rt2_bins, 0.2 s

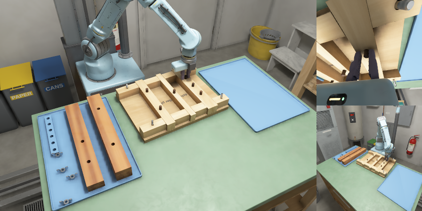R 397 344 75, 0 0 -100, 0 100 0, 18. Base. Camera 1234 -187 821, -66 30 -69, 41 91 0

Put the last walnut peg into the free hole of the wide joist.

0 128 128 128 128 128 128 176 128 128 128
